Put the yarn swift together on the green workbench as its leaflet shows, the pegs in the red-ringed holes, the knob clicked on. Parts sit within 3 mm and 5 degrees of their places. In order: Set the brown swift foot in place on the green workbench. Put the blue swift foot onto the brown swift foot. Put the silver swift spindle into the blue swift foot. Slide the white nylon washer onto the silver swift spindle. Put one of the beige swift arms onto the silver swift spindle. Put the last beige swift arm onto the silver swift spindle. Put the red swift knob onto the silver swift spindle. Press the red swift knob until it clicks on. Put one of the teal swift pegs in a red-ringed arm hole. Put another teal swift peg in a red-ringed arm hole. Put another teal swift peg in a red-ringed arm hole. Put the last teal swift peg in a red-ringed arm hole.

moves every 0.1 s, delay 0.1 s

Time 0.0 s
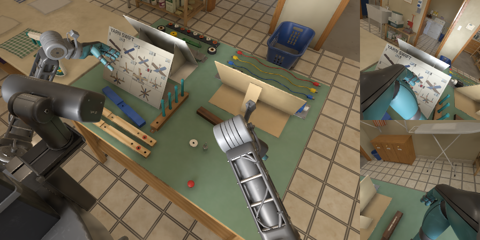C554 R550648344498577564581539456096t515488623i521606624m504606625r487607622e552630241 L430645434577563489501481402096t515512623i521394624m504394625r487393622e339679388

hold
R500498500 L500498500
R500493500e500494500 L500494500e500494500
R500487500e500486500 L500487500e500487499
R500481500e500480500 L500481500e499480499
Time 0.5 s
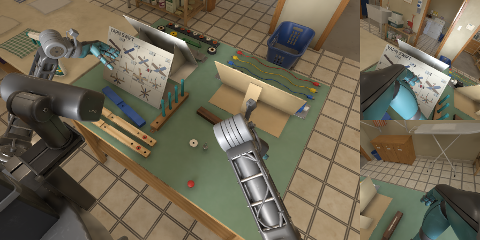C554 R550647343498577564581539456096t515488623i521606624m504606625r487607622e552629241 L430644434577563489501481402096t515512623i521394624m504394625r487393622e339678388

R500477500e500478500 L500477500e500477501
R500474500e500478501 L500474500e502476502
R500475500e500477501 L500474500e502476502
R500478500e500478500 L500477500e500478500
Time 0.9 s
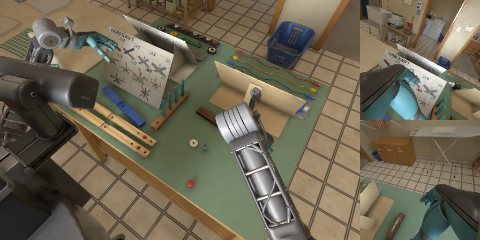C554 R550636344498576564581539456096t515488623i521606624m504606625r487607622e552619241 L430632434577563489501481402096t515512623i521394624m504394625r487393622e339669388

R500478500e500478500 L500478500e500478500
R500478500e500478500 L500478500e500478500
R500478500e500478500 L500479500e500479500
R500480500e500479500 L500480500e500480500
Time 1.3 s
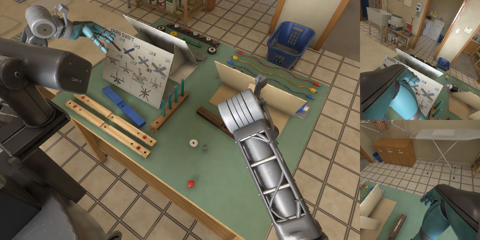C554 R550626344498577564581539456096t515488623i521606624m504606625r487607622e552610241 L430623434577563489501481402096t515512623i521394624m504394625r487393622e340659389

R500479500e500479500 L500479500e500479500
R500479500e500479500 L500479500e500479500
R500480500e500480500 L500480500e499480500
R500481500e500481500 L500481500e500481500
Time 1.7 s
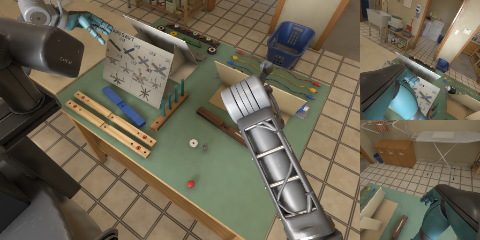C554 R550617343498577564581539456096t515488623i521606624m504606625r487607622e552600241 L430614434577563489501481402096t515512623i521394624m504394625r487393622e340650389

R500481500e500481500 L500481500e500481500
R500484500e500482499 L500484500e499482498
R500490500e500485498 L500490500e497487497
R500496500
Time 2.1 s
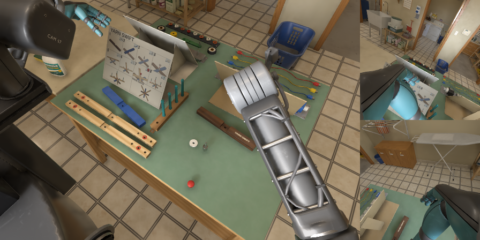C554 R550610344498577564581539456096t515488623i521606624m504606625r487607622e552592241 L430606434577563489501481402096t515512623i521394624m504394625r487393622e339641388

hold
hold
hold
hold
B500501500
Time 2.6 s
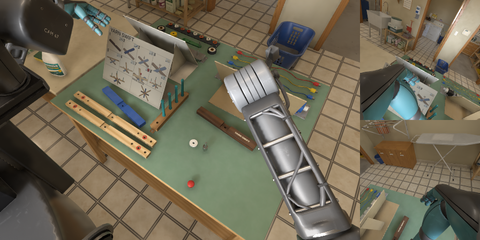C554 R550609344498577564581539456096t515488623i521606624m504606625r487607622e552590241 L430606434577563489501481402096t515512623i521394624m504394625r487393622e339640388

B500509503
B500523508
B500538513
B501549516
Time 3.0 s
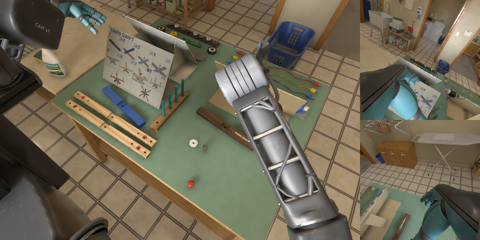C554 R544609349497577564581539457096t515488623i521606624m504606625r487607622e549590244 L422606438577563490503481402096t515512623i521394624m504394625r487393622e334640389

B501556518
B502559519
B503557519
B503550517
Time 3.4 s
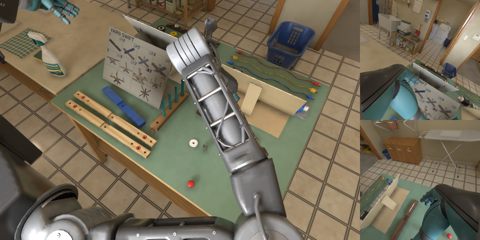C554 R520609370494577564583539461096t515488623i521606624m504606625r487607622e531590265 L393606452577563494508481402096t515512623i521394624m504394625r487393622e309640398

B503539514
B502526509
B501511504
hold
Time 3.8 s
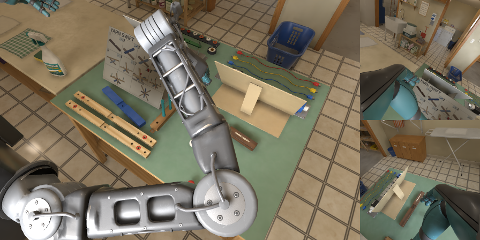C554 R504609384491577564585539464096t515488623i521606624m504606625r487607622e517590281 L374606461577563497512481402096t515512623i521394624m504394625r487393622e290640405

hold
hold
hold
hold
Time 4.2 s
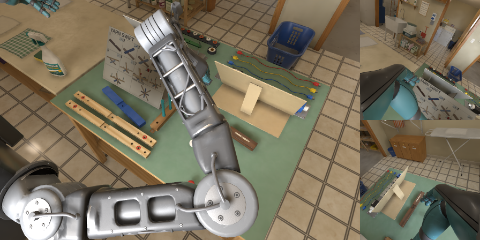C554 R505609383491577564585539464096t515488623i521606624m504606625r487607622e517590281 L375606461577563497512481403096t515512623i521394624m504394625r487393622e290640405

hold
hold
Li501500500r500507501
Li502500500m501500500r500533498
Lm502500500r502562474
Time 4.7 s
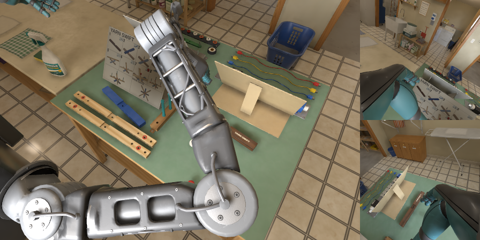C554 R505609383491577564585539464096t515488623i521606624m504606625r487607622e517590281 L375606461577563497512481402096t515512623i522395624m504394625r487397622e290640405

Li502500500r502556453
Lr504532449
Lr502508471
hold
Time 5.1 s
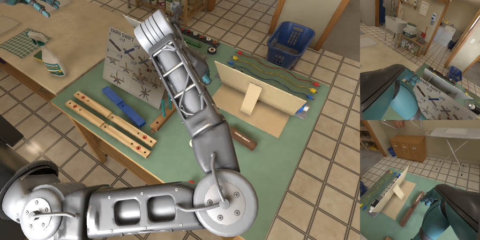C554 R505609383491577564585539464096t515488623i521606624m504606625r487607622e517590281 L375606461577563497512481403096t515512623i524395624m506394625r490460574e290640405

Lr500500495
hold
Ri501500500r500494501
Ri502500500m501500500r500467498
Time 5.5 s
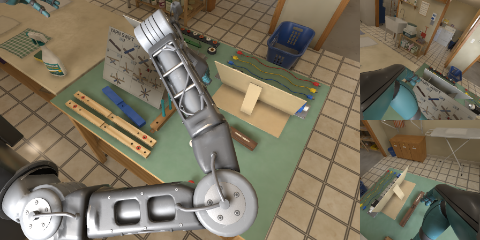C554 R505609383491577564585539464096t515488623i521606624m504606625r487607622e517590281 L375606461577563497512481402096t515512623i524395624m506394625r490460566e290640405

Rm502500500r502438474
Ri502500500m502500500r502444453
Rr504468449
Rr502492471
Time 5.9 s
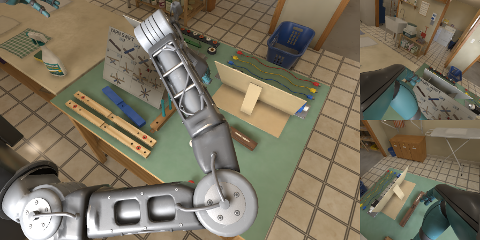C554 R505609383491577564585539464096t515488623i523606624m506606625r488547599e517590281 L375606461577563497512481402096t515512623i524395624m506394625r490460566e290640405

hold
Rr500500495
R502503501500499499500t500510501i500486501m500489500
R505510502499496498500t500512501i500485501m500488500
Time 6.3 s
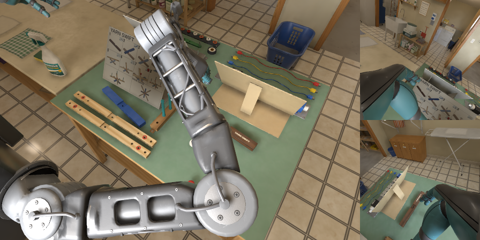C554 R505609384491577564585539465096t515488623i524605624m506606625r490540568e517590281 L375606461577563497512481402096t515512623i524395624m506394625r490460566e290640405

R510522505497492497500t500513501i500487500m500488500
R517536509495488495500t500512500i500489500m500488500
R523547512493484493500t500513500i500490500m500488500
R526552512492481492500t500511500i500495500m500488500
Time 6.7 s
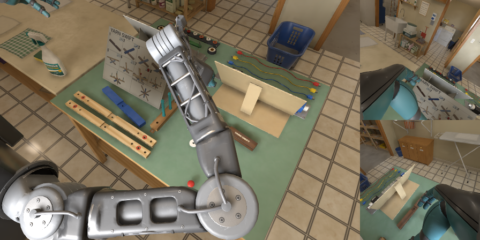C554 R510621386487581558591532475069t515504624i524586625m506590625r490540566e518594280 L375606461577563497512481403096t515512623i524395624m506394625r490460566e290640405

R526554512493480492500t500505500i500496500m500495500e502514496
R526555513493481491500t500499500i500499500m501500500e501510502
R526554513493481491500t500506500i500495500m500498500r500500499
R525554513493480491500t500502500i500499500m500498500r499500500
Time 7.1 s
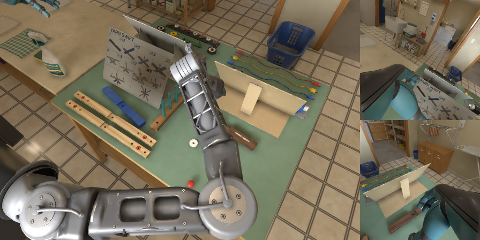C554 R521645392483589543598519500056t515511624i524581625m506583625r490540566e519600280 L375606461577563497512481403096t515512623i524395624m506394625r490460566e290640405

R525554513493480491500t500507500i500496500m500495500r500500499
R525555514492481491500t500499500i500501500m500499500r500500501
R526555514493481492500e500512518
R525555514493480492500e498512522
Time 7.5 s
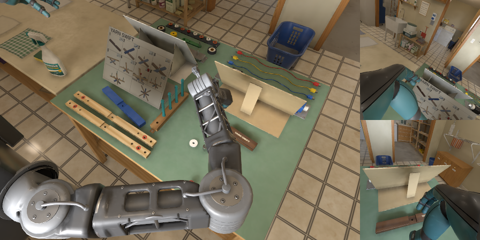C554 R532669397484595527596509527048t515515624i524579626m506579625r490540566e519606285 L375606461577563497512481403096t515512623i524395624m506394625r490460566e290640405

R525554514493480491500m500501500e497513524
R525554514493481491500e496517530
R525554514493481491500e493517530
R524552513493481491500e491519532
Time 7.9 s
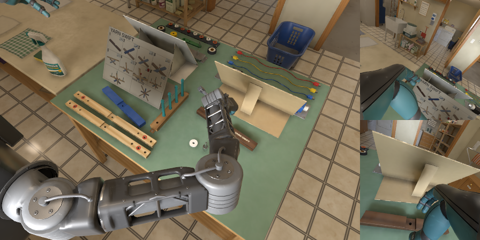C554 R543693402489599512584502554051t515514624i524580625m506580625r490540566e518612296 L375606461577563497512481403096t515512623i524395624m506394625r490460566e290640405

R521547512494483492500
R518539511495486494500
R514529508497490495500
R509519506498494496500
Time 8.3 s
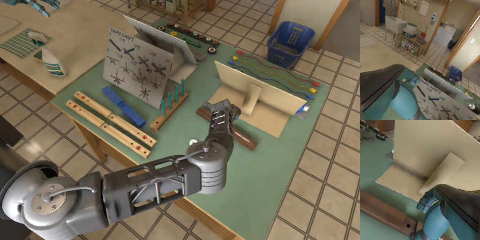C554 R552712407497600502569501572051t515514624i524580625m506580625r490540566e514621309 L375606461577563497512481403096t515512623i524395624m506394625r490460566e290640405

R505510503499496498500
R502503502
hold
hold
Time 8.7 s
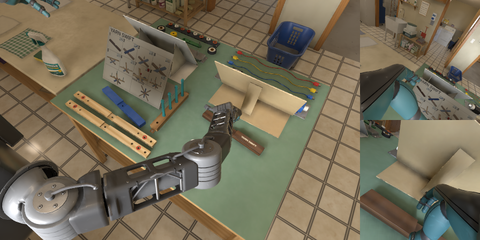C554 R554716408500600500566500575051t515514624i524580625m506580625r490540566e511625313 L375606461577563497512481402096t515512623i524395624m506394625r490460566e290640405

R501500499
R510499491
R518499483500501500500
R523498479
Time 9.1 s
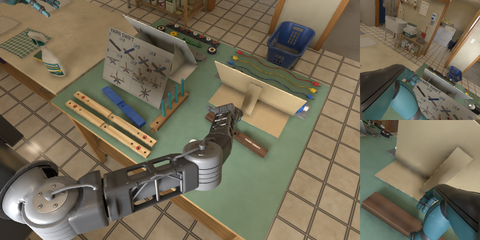C554 R557716405500600500566500575051t515514624i524580625m506580625r490540566e512625312 L375606461577563497512481402096t515512623i524395624m506394625r490460566e290640405

R521498481500501500500
R513499488
hold
R500500500
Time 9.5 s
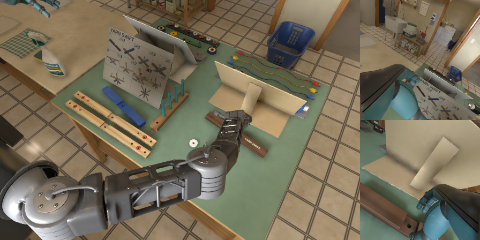C554 R564715399500600500567500574051t515514624i524580625m506580625r490540566e514625307 L375606461577563497512481403096t515512623i524395624m506394625r490460566e290640405

hold
R500501500
R500507501e498502507
R499514501
R499520501500499500500
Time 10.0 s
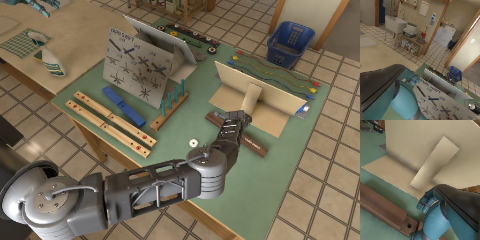C554 R564716399500600500567500574051t515514624i524580625m506580625r490540566e513625308 L375606461577563497512481403096t515512623i524395624m506394625r490460566e290640405

R500524500t500505500i500495500m500495500
R500520500
R500514500t500505500i500495500m500495500
R501507500t500504500i500495500m500495500
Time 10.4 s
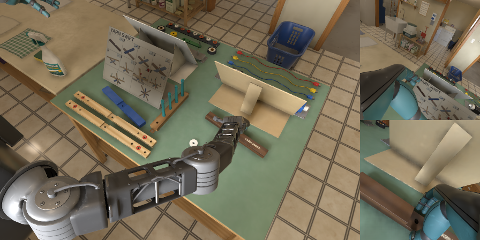C554 R563725399499600500566500575045t515517624i524577626m506577625r490540566e510631312 L375606461577563497512481402096t515512623i524395624m506394625r490460566e290640405

Rt500504500i500495500m500495500
Rt500504500i500494500m500495500
Rt500501500i500499500m500499500
Rt501513497i499494498m500494497r500500498
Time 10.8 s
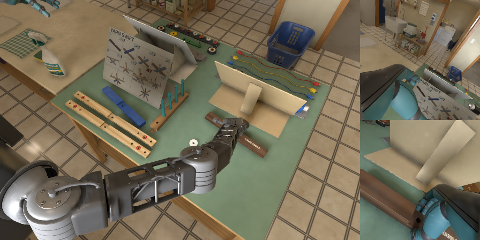C554 R564727399500600500566500575037t515519625i524572626m506572626r490540566e509633313 L375606461577563497512481402096t515512623i524395624m506394625r490460566e290640405

Rt502527492i498488496m500488495r500500497
Rt503536488i498483495m499483494
Rt503534488r500500497
Rt503534488i498482495m499483494r500500497
hold
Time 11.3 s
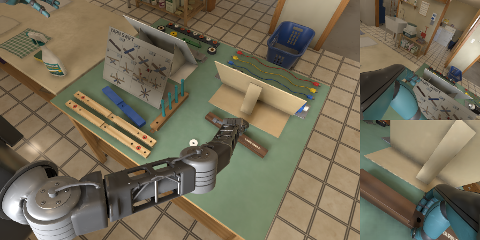C554 R563727399500600500566500575034t515522624i524571625m506571625r490540564e509633312 L375606461577563497512481403096t515512623i524395624m506394625r490460566e290640405

Rr500500497
R501499500
Rr500501497
R501499500
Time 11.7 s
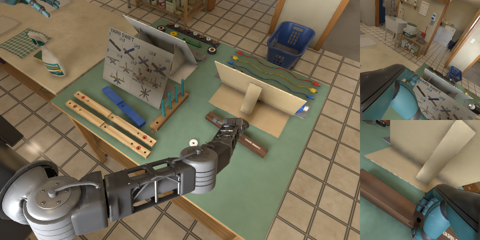C554 R563727399500600500566500575034t515522624i523571625m506571625r490540560e509633312 L375606461577563497512481403096t515512623i524395624m506394625r490460566e290640405

hold
Rr500501498
R500497500 L502504499500501501500t500489501i500515501m500512500
R500492500 L506511498501503502500
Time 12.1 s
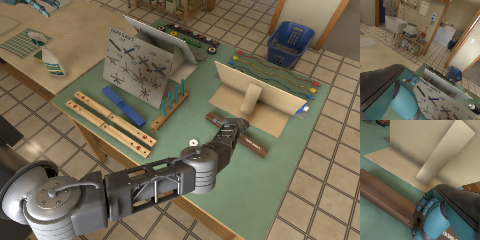C554 R564727399500600500566500575034t515522624i523571625m506571625r490542557e509633312 L375606461577563497512481402096t515512623i524395624m506394625r490460566e290640405

R500484499 L512524495503506505500t500487501i500513500m500512500
R500477498 L518538492505510508500t500488500i500510500m500512500
R497478488 L523548490506512510500t500487500i500510500m500512500
R491488473e515479468 L526552489507513511500t500489500i500505500m500511500
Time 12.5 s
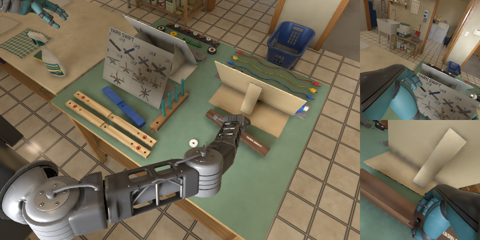C554 R563720398500600500566500575034t515522624i523571625m506571625r490542556e512628309 L381619458571570492502487401068t515496624i524414626m506411625r490460566e289643403

R487501458 L527554487507514512500t500495500i500504500m500505500
R484510450499499501500 L527555487507514512500t500501500i500501500m501500500
R485515456 L526555488507514511500t500494500i500505500m500503500r500500499
R490516471 L526555488507514511500t500498500i500501500m500502500r500500501
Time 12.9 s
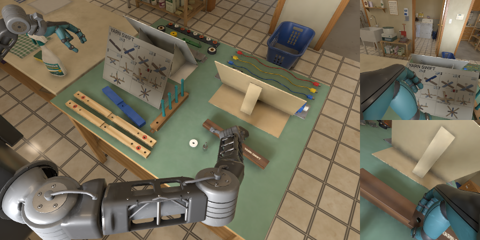C554 R558721380500600499566500575034t515522624i523571625m506571625r490542556e518622292 L392643453555583488483496402056t515489624i524419626m506418625r490460566e291649400

R495514487 L527554489507514512500t500492499i500504499m500505499r500500499
R498511496 L527554488507514512500t500501500i500499500m501500500r500500501
R500507499 L527554487507514511500m500499500
R500503500 L527555487507513511500
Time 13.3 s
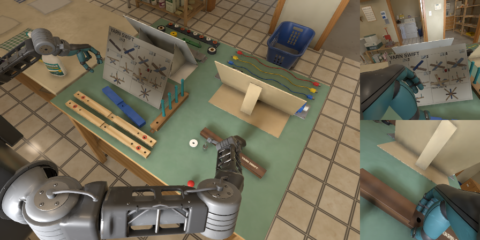C554 R556727374500600500566500575034t515522624i523571625m506571625r490542556e518624286 L403667448536592487463501407048t515484624i524421625m507421625r490460566e296655399

L527555488507513511500
L527554487507514511500
L526554487507514512500
L526553488507513511500
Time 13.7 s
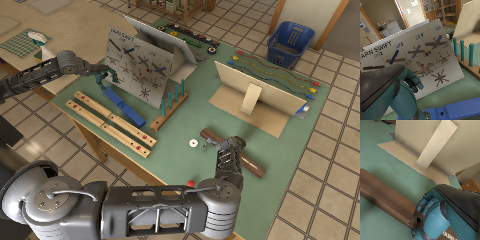C554 R556727374500600500566500575034t515522624i523571625m506571625r490542556e518624286 L414691442517598491444503417051t515486624i524420625m506420625r490460566e305662398

L523547489506512510500
L519539490505510508500
L514528493504507506500e515504500
L508518496503504504500
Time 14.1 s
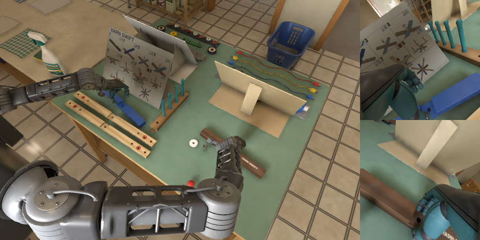C554 R556727374500600500566500575034t515522624i523571625m506571625r490542556e518624286 L422709438503600497432500427051t515486624i524420625m506420625r490460566e316667397

L504509499502502502500
L502504499
hold
hold
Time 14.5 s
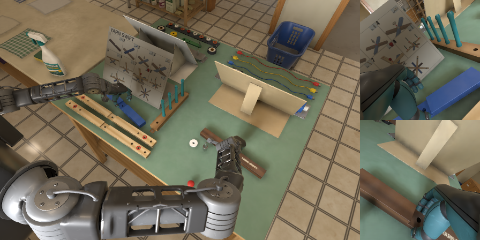C554 R556727374500600500566500575034t515522624i523571625m506571625r490542556e518624286 L424714437499600500429500430051t515486624i524420625m506420625r490460566e319667397

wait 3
R500501500
hold
hold
R499501500t501518496i499491499m500491498 L502506498500501499500
Rt500499500i500499500m500499500 L503513497
R499496500t500498500i500502500m500502500 L503520496501501499500
R499490500t500496500i500504500m500504500e502493499 L503523497t500495500i500505500m500505500
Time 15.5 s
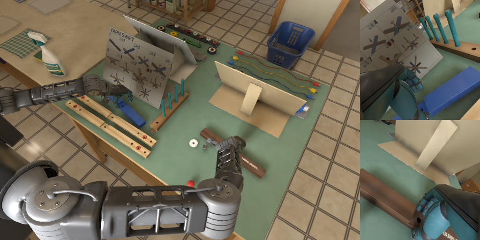C554 R556727374500600500566500575035t515521624i523572625m506572625r490542556e518625286 L425717436500600500428500430051t515486624i524420625m506420625r490460566e319668396

R501480500t500491500i500510500m500510500r500499502e502486493 L502521498
R501473500t500492500m500508500r500499505 L502514500t500495500i500505500m500505500
R500477500t500495500i500504500m500505500r500499506 L500508500t500496500i500505500m500505500
R499485500r500499506 Lt500496500i500505500m500505500
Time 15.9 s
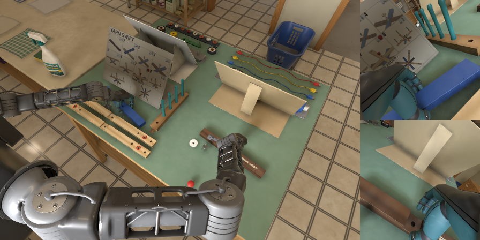C554 R556719374500600500566500575052t515513625i523580625m506580625r490541558e519620283 L426725436501600501428501431043t515482625i524425626m506424625r490460566e320670394

R500493500t500501500m500499500r500499505 Lt500496500i500506500m500505500
Lt500499500i500501500m500501500
Rr500500502 Lt501486497i499506498m500505498r500500498
Lt502473493i498512497m500511496r500500497
